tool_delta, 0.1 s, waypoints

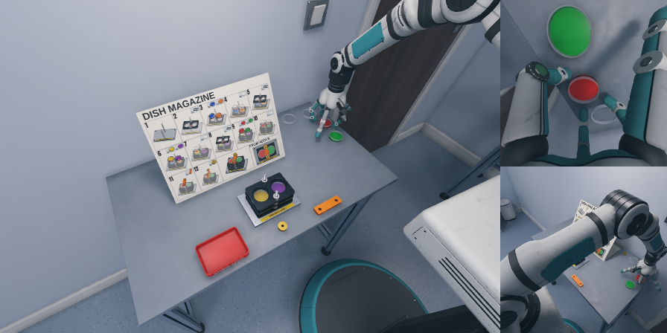R 314 667 775, 0 100 0, -70 0 72, 70, tips 0 -43 146, 113 -37 129, 25 35 145, -25 35 145, -113 -37 129. Base. Camera 687, 0 78 62, 100 0 0

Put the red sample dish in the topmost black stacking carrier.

R500500500500500500495t500505502i500501499m498497501r502497501l499500499 B500500500
